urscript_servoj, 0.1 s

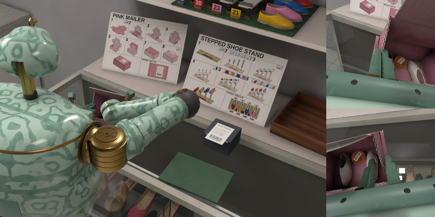R joints 96 24 -116 122 55 -97 140, 490 -70 118, 77 5 -63, 7 -100 0, 20. L joints 52 33 -88 125 13 -116 127, 473 111 117, 96 5 -28, 5 -100 0, 2. Torso joints 388. Base. Camera -617 -700 1105, 73 33 -60, 42 -91 2
servoj([1.6771, 0.4263, -2.0220, 2.1262, 0.9571, -1.6852, 2.4383]) # right
rq_move(209) # right
servoj([0.9128, 0.5812, -1.5445, 2.1887, 0.2257, -2.0217, 2.2201]) # left
rq_move(251) # left
set_torso([0.388])
set_base([0.000, 0.000, 0.0000])

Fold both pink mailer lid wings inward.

servoj([1.7029, 0.4383, -2.0011, 2.2142, 1.0282, -1.7780, 2.4925]) # right
servoj([0.9128, 0.5814, -1.5424, 2.1897, 0.2290, -2.0215, 2.2203]) # left
rq_move(255) # left
set_base([0.000, 0.000, -0.0004])
